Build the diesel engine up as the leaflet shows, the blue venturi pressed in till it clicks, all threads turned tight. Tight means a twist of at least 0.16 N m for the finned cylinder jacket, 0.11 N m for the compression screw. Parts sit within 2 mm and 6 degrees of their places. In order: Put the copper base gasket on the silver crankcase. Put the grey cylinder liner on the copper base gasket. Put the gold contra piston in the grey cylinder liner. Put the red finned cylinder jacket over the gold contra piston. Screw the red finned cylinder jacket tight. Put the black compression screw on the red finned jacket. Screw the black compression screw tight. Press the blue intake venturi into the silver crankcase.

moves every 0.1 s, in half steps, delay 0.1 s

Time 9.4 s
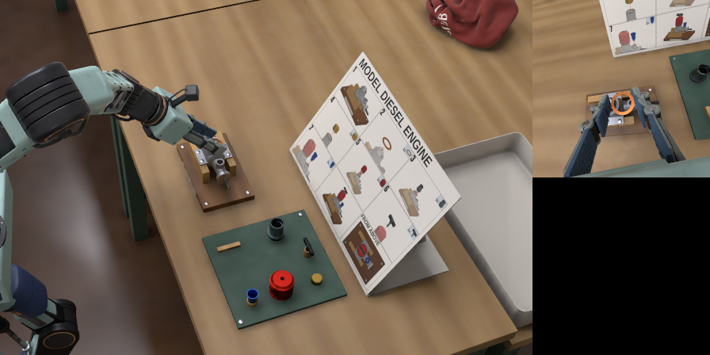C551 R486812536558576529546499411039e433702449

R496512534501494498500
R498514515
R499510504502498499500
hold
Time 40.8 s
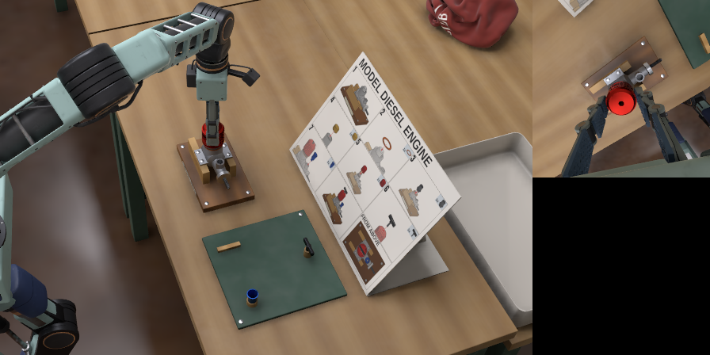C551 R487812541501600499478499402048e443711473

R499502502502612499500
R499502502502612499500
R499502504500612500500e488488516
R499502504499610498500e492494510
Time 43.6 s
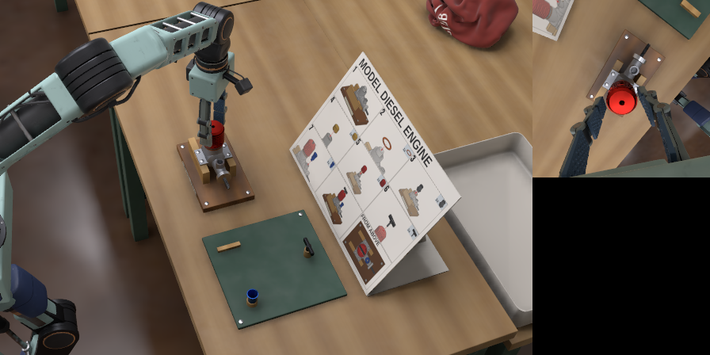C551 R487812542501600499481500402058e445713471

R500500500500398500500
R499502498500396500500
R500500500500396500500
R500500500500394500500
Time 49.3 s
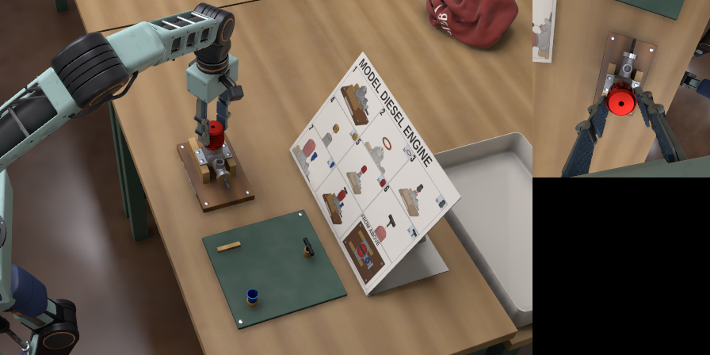C551 R487812541500600499429500430047e442710475

R499500502499604498500
R499500502499604498500
R499500502501604498500
R499500502501588498500
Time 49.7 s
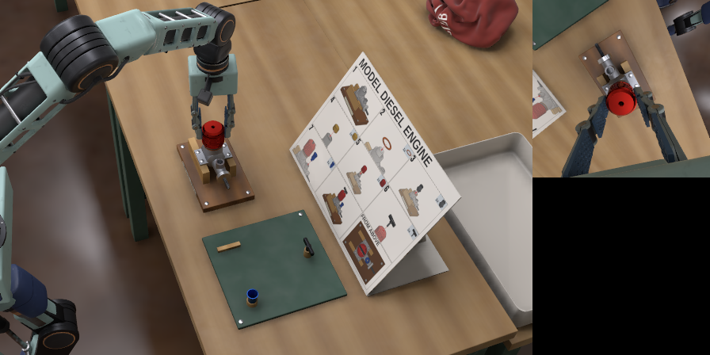C551 R488812541500600499400500501047e438706480

R499500502499568498500
R499500504500540500500
hold
hold
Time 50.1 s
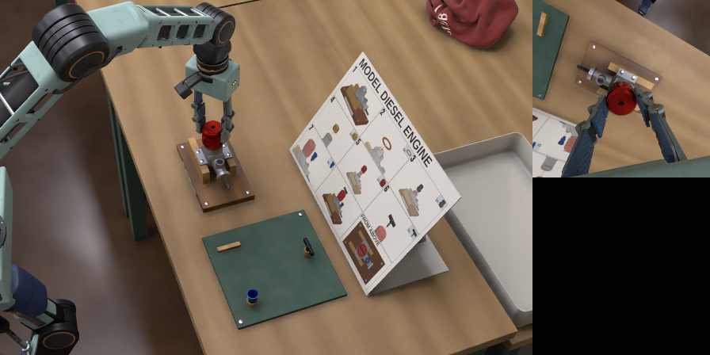C551 R488812541501600500414501551047e435704483

R499500502500498500511
hold
hold
hold
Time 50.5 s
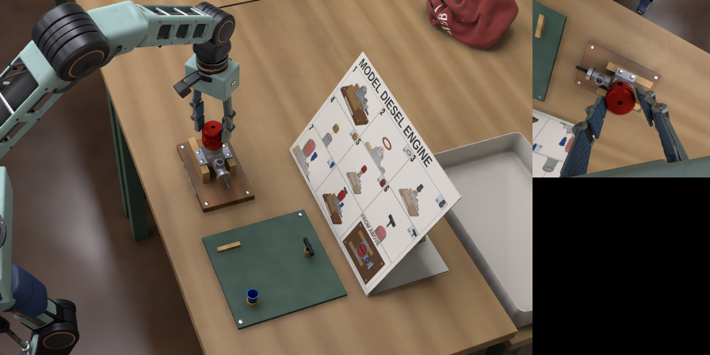C551 R487812542501600500414501550058e435704483

R500502500500494500500
R500500500500466500500
R500500500500432500500e515510479
R499500498500410500500
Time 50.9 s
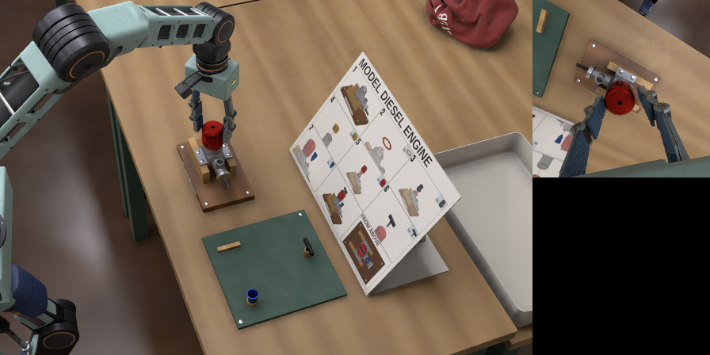C551 R487812542501600500406501535058e436705481

R499502498500400500500
R500500500498396501500
R500500500498394501500
R502500501500396500500
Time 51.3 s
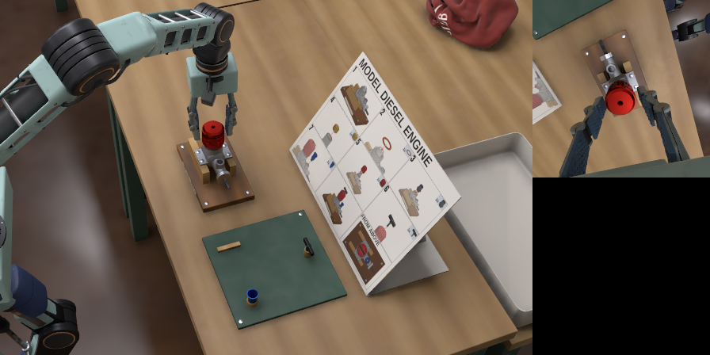C551 R487812542500600499408500462058e440709476

R502500499500394500500
R500500500500396500500
R498500501500396500500
R500500500500398500500
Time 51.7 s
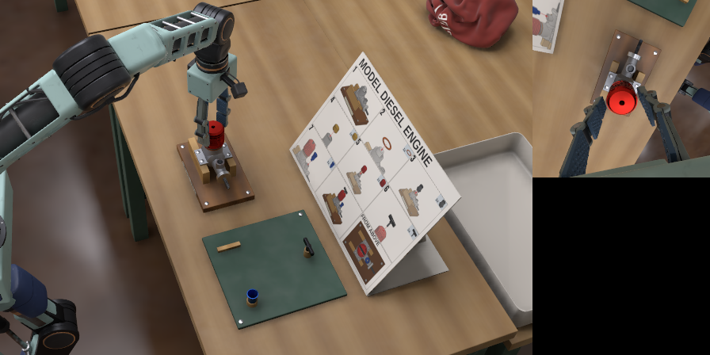C551 R487812542501600499454500411058e444712473

R499500498500398500500
R500500500500396500500e523528476
R500502500500394500500
R502502499500396500500
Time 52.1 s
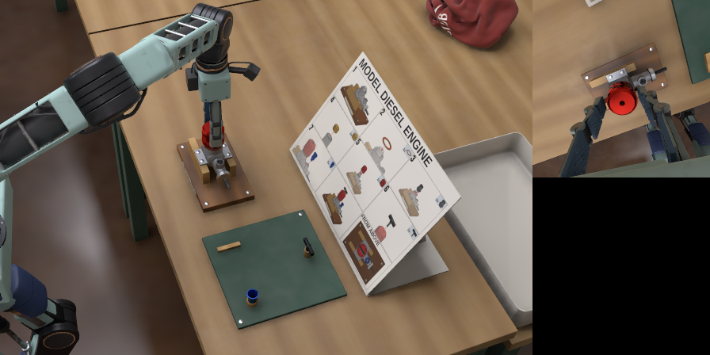C551 R487812542501600500539499408058e449718467

R500500500498396501500
R500500500498398501500
R500500500500396500500
R500500500500396500500
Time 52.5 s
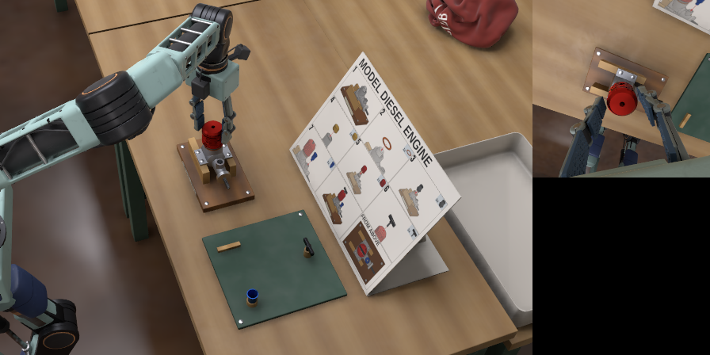C551 R487812542501600499592499462058e452723464

R500500500500396500500
R500502500498396501500
R500500500498394501500e515532488
R500500500500396500500
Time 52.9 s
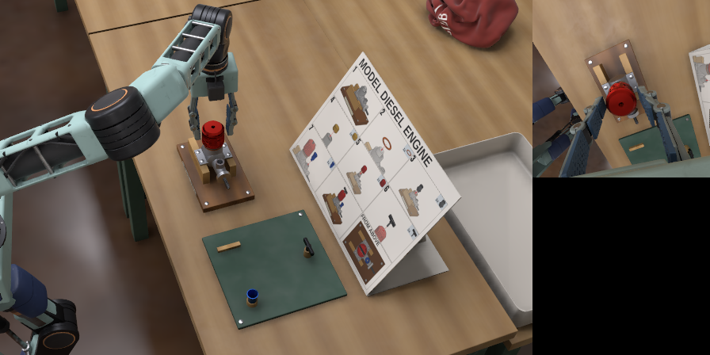C551 R487812542501600499592499539058e456729461

R499502498500396500500
R500502500500394500500
R500500500498394501500
R500500500498396501500
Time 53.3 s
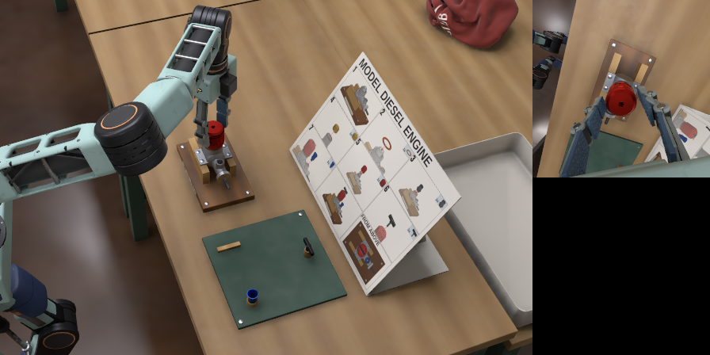C551 R487812542501600500538500593058e458735459

R500500500498396501500e511530495
R500500500500396500500
R500500500500396500500
R500500500498394501500
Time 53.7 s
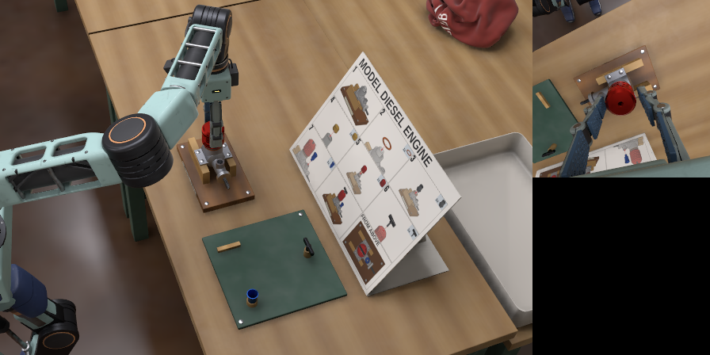C551 R487812542501600500461500592058e460740458

R500502500498400501500
R500502500500414500500
R500500500500432500478e505520497
R500500500500460500500
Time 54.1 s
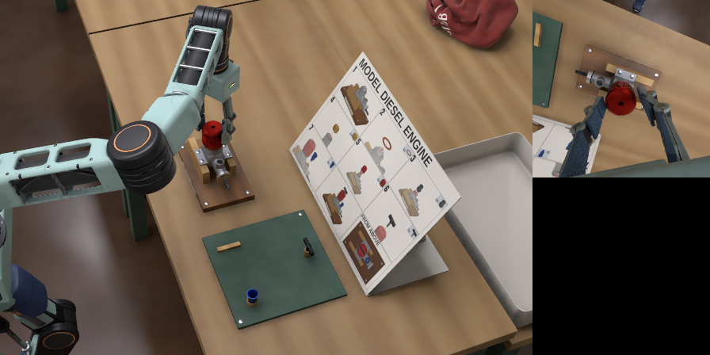C551 R487812542501600500411501546058e461744458

R500500500500486500500
hold
hold
hold
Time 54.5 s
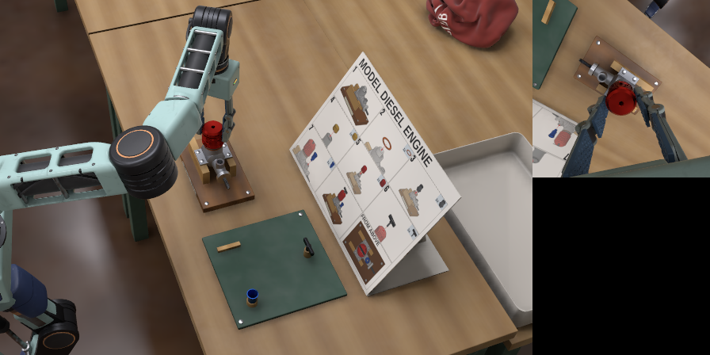C551 R487812542501600500406501535047e461745458

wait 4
R499498498
hold
hold
R499498498500534500500
R499498498500570500500
R498498499500594500500
R498498499500602500500
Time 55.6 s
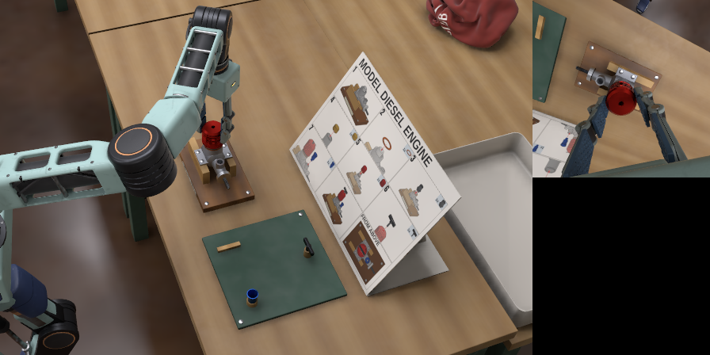C551 R487812542501600500424501565047e460742458

R498498499500604500500
R498498499500606500500e493480506
R498498501500606500500
R498498501500608500500
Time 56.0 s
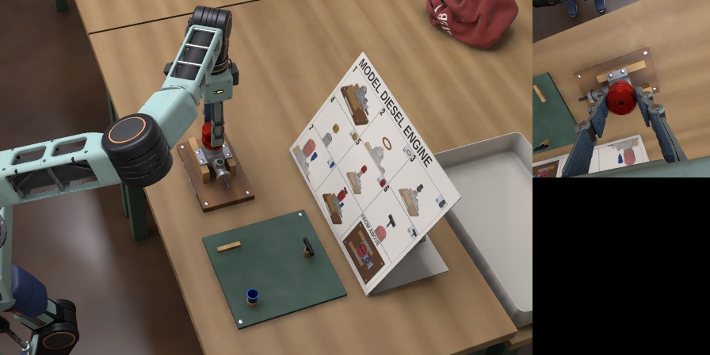C551 R487813542501600500491500600047e459737459

R498498501500608500500
R498498501500608500500
R498498501502606499500e491478504
R498498501502606499500
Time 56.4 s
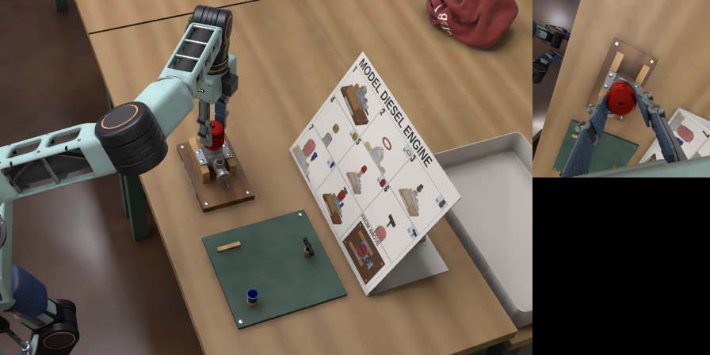C551 R487813541501600499566500575047e456731460

R499498502502608499500
R499498502502608499500
R499498502502606499500
R499498502501604498500
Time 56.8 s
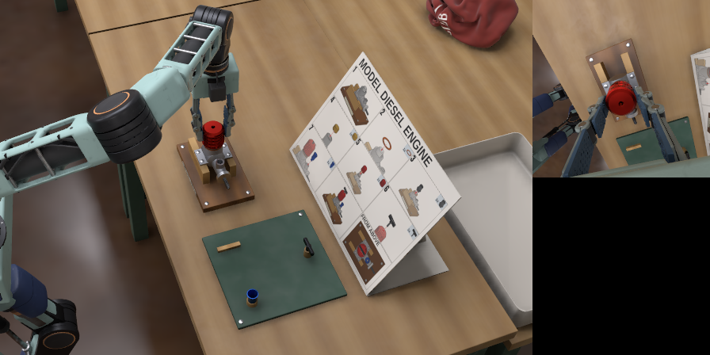C551 R487813541500600499600500505047e454726462

R499498502499604498500
R499498502500606500500
R499498502499606498500e485476512
R499498502499604498500
